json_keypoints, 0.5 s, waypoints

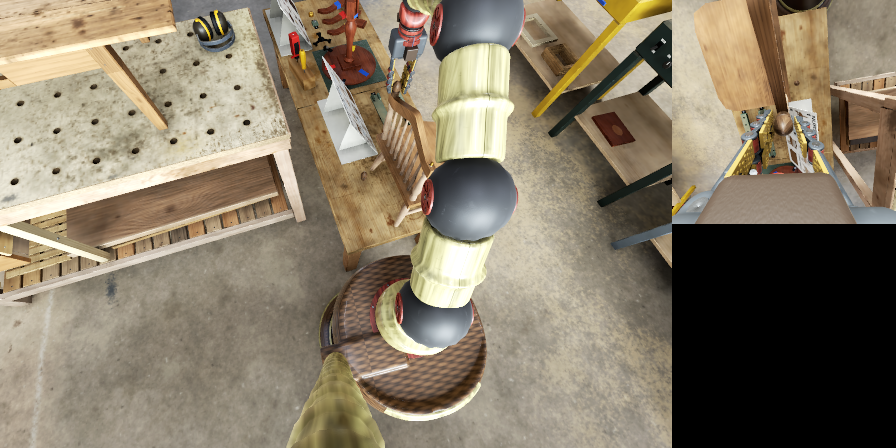R 727 -188 516, 0 0 -100, 4 100 0, 34. Base. Camera 35 176 1236, 35 -8 -93, -23 -97 0
{"arm": {"points": [726.9, -187.8, 636.2, 725.5, -214.9, 516.2, 727.6, -160.9, 516.2]}, "base": [0.0, 0.0, 0.000]}

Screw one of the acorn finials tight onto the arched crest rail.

{"arm": {"points": [726.4, -188.3, 636.5, 732.2, -216.0, 516.5, 719.7, -160.9, 516.5]}, "base": [0.2, 0.3, 0.000]}
